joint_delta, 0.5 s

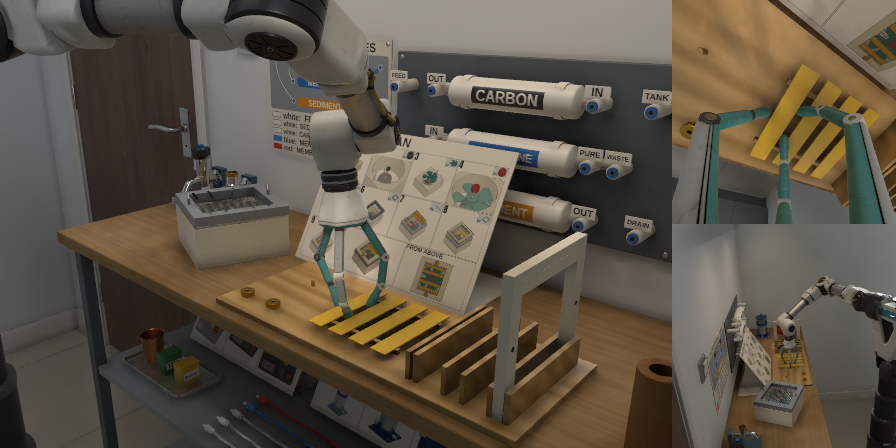R joints 13 94 -45 98 -99 61 -60, 322 -562 27, -4 -12 -99, -33 -94 12, 48, tips 0 -30 199, 26 15 199, -26 15 200. Torso joints 479. Base. Camera -600 -951 513, 86 39 -32, 41 -91 -1

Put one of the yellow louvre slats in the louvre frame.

R499500498498503496497478t500507500i489493500m510494500 B500500500
